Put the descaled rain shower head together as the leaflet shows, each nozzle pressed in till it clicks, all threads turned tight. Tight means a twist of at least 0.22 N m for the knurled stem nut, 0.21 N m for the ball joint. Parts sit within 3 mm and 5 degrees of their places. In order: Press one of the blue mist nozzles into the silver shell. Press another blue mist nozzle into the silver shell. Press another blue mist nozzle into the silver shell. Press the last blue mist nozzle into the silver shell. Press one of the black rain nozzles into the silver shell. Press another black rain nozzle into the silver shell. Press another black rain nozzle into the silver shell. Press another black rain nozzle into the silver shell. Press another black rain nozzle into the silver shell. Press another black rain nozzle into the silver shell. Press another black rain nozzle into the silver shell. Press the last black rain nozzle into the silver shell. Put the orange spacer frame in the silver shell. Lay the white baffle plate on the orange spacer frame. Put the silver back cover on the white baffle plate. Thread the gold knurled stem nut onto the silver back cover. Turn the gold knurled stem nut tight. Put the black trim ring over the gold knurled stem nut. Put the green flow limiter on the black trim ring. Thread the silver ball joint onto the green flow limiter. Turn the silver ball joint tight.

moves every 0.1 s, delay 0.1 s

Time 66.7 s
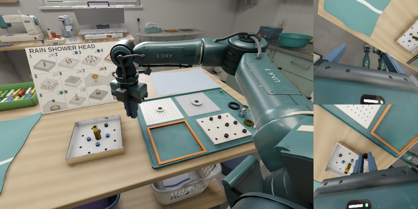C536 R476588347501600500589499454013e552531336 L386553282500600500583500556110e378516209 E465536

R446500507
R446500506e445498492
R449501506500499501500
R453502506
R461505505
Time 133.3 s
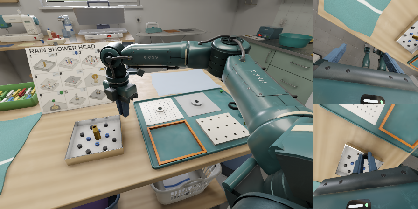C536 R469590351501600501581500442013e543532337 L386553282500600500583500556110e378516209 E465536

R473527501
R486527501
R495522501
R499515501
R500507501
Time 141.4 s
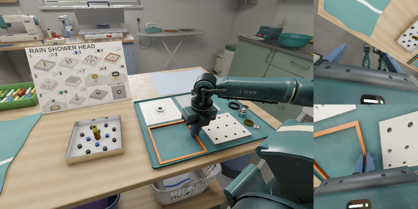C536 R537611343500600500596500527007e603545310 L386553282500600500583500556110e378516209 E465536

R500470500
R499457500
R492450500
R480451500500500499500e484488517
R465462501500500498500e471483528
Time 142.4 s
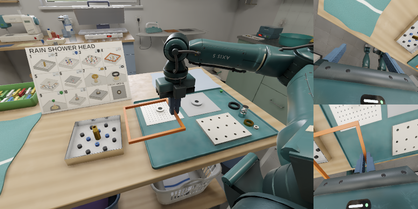C536 R513583344505600502596495526007e582535327 L386553282500600500583500556110e378516209 E465536

R442501501501500498500
R442501501501501498500
R444501501e443491508
R446501501501501499500e444494504
R453502501501501498500e451497500
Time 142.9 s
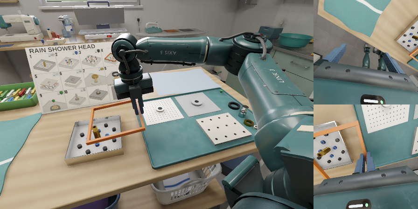C536 R483584345510599503597490524007e551530336 L386553282500600500583500556110e378516209 E465536

R461506501
R473508501
R484509501
R493507501
R498504501
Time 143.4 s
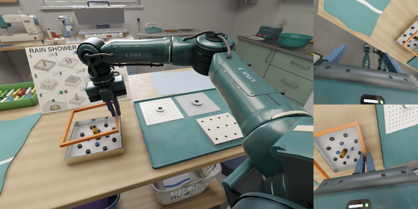C536 R466586346512599504597487523007e532530335 L386553282500600500583500556110e378516209 E465536

hold
hold
hold
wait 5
R502507499501500499500
R503514498501500498500
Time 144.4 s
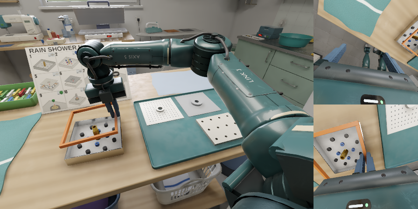C536 R465587346512599504597488523007e532531335 L386553282500600500583500556110e378516209 E465536

R503521498
R501524499
R500522500
R499518500
R498512500
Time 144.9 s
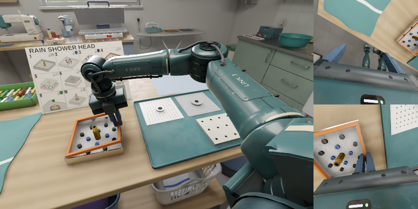C536 R466598346514599505596486523007e532535336 L386553282500600500583500556110e378516209 E465536

R497510499
R497509499501501499500
R499508500
R500507501501500499500
R500506501
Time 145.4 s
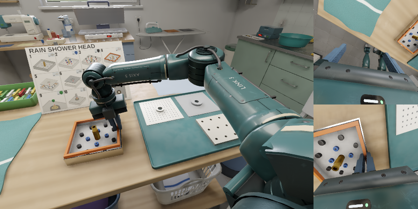C536 R465602346513599504596486523007e531538336 L386553282500600500583500556110e378516209 E465536

hold
R500502500
hold
hold
R500500500501500499510
hold
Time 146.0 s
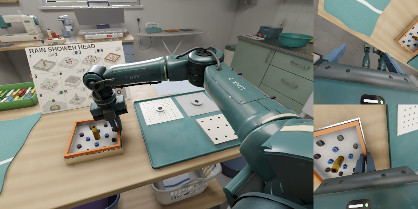C536 R465604346513599504596486523007e531539336 L386553282500600500583500556110e378516209 E465536

hold
hold
R501495500
R501485500
R504476504500502501536
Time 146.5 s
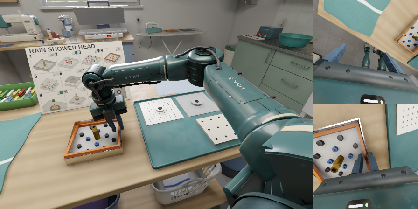C536 R465602346514599505596485523017e530538336 L386553282500600500583500556110e378516209 E465536

R511471511500506501500
R520477520500511502500
R527487527500516503500
R531496531500518503500
R533499533500519503500
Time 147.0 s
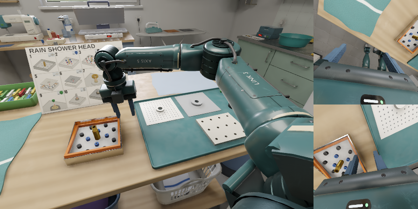C536 R474592354511599503599489505049e539534337 L386553282500600500583500556110e378516209 E465536

R534500534500519503500e529499499
R534500534501519504500
R533499533501519504500
R533500532500519504500
R530503530500519503500
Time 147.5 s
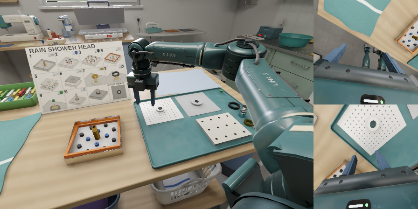C536 R492592371504600501596496471053e553535336 L386553282500600500583500556110e378516209 E465536

R526505526500518503500
R520509520501514502500
R516514516501508501500
R512516511
R506514506500501500500
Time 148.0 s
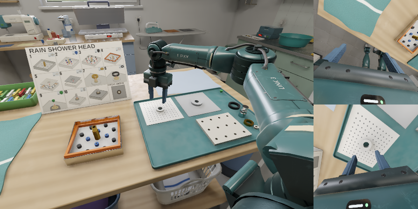C536 R503596383501600501586500449053e560538335 L386553282500600500583500556110e378516209 E465536

R502510502
hold
hold
hold
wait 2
R501507502
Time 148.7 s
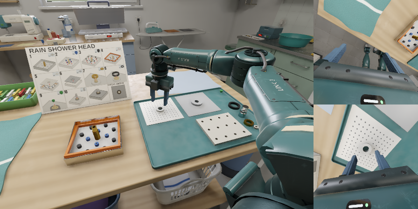C536 R504600383501600501586500449053e561539335 L386553282500600500583500556110e378516209 E465536

R502515503
R503522502
R503522501500500501500
R502517501
R501511501
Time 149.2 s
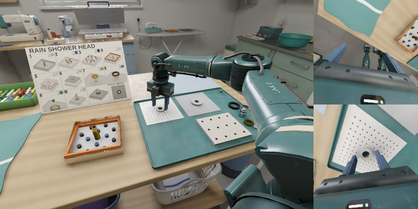C536 R506608384500600500586500449053e561542336 L386553282500600500583500556110e378516209 E465536

hold
R500502500
hold
R500500500500500500460
R500500500500500500460
R500500500500500500460
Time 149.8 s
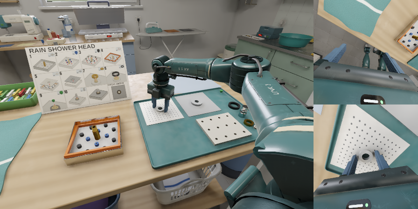C536 R506610385500600501586501449047e561544336 L386553282500600500583500556110e378516209 E465536

R500500500500500500460
R500500500500500500490
R500500500500500500490
R500495500500500500490
R500486500
R497472498
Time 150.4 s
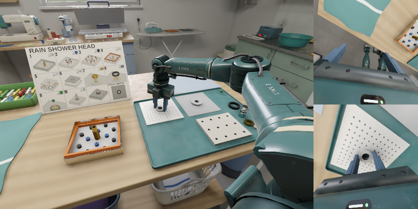C536 R506609384500600501586501449039e561544335 L386553282500600500583500556110e378516209 E465536

R494460496e500482499
R485457489e495480500
R474465481e487483502
R464478473500501499500
R458489469
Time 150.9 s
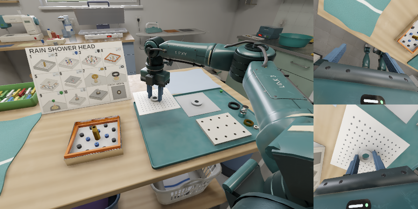C536 R498591379500600501586501448039e559536335 L386553282500600500583500556110e378516209 E465536

R455497467500501500500
R456500468
R456501467500501500500
R456500467500501500500
R455500467
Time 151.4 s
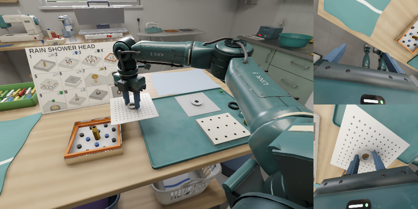C536 R475590362501600501585500447039e546534337 L386553282500600500583500556110e378516209 E465536

R456500468500501500500
R458501468e463497495
R460501470500501501500e466495493
R464503473500501501500
R471505479
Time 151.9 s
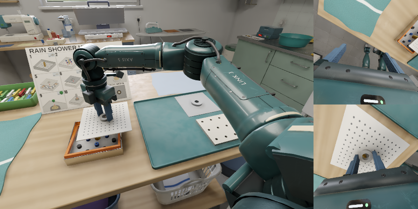C536 R453590347500600502584500445039e527533335 L386553282500600500583500556110e378516209 E465536

R480507485
R489508492
R495506496500500500500
R499503499
hold
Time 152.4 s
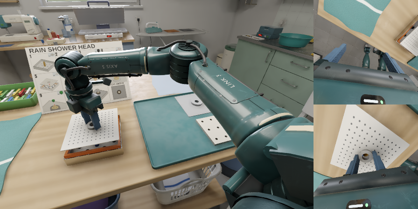C536 R445593341500600502583500445039e518534332 L386553282500600500583500556110e378516209 E465536

hold
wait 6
R500501501500500501500
R501503501499501502500
R501508501
R500513500
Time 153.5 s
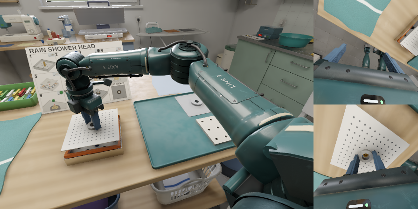C536 R445594341499600501583501444039e519535333 L386553282500600500583500556110e378516209 E465536

R500516500
R500517500
R500516500
R500516500
R500516500
